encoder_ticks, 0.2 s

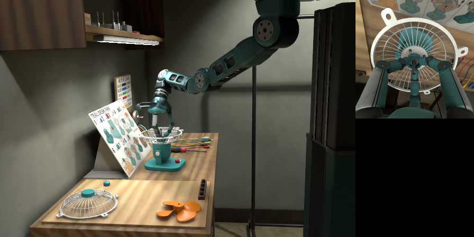R joints 51 56 40 39 -111 74, 466 -376 147, 0 0 -100, -43 -90 0, 23, tips 0 -20 152, 17 10 153, -18 10 153. Torso joints 772. Base. Camera 383 1102 495, 1 -98 -19, -100 0 -3
2629,2683,2508,2486,783,2885,23,0,-20,152,17,10,153,-18,10,153,772,0,0,2048

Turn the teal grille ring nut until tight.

2636,2594,2677,2511,879,3135,24,0,-19,152,17,10,153,-18,10,153,772,0,0,2048
